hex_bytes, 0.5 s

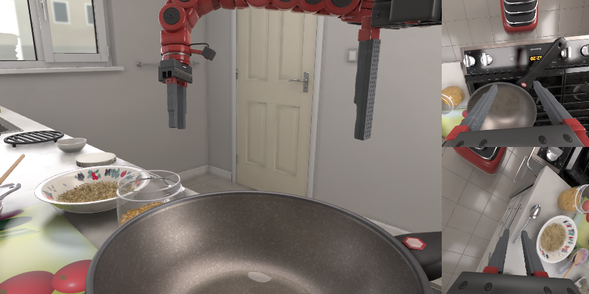R -101 140 748, 1 96 -29, -41 -26 -87, 26. L 179 70 307, 0 100 0, 68 0 -73, 80. Camera 1176, 0 26 97, 100 1 0

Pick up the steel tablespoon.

7E594CA576F17D9C20C6A800800800800800800000
